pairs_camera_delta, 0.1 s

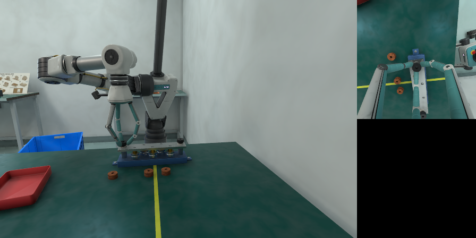R -198 83 698, 0 97 24, 48 -21 85, 21, tips 0 -17 199, 15 9 199, -14 7 199. Base. Camera 329, 0 -97 -24

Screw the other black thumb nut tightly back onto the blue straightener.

position x=+0 y=-1 z=+2 rotation rx=+0.1 ry=+36.8 rz=+9.4 grip=-15 thumb thumb_x=+0 thumb_y=+17 thumb_z=-6 index index_x=-20 index_y=-12 index_z=-8 middle middle_x=+19 middle_y=-9 middle_z=-7
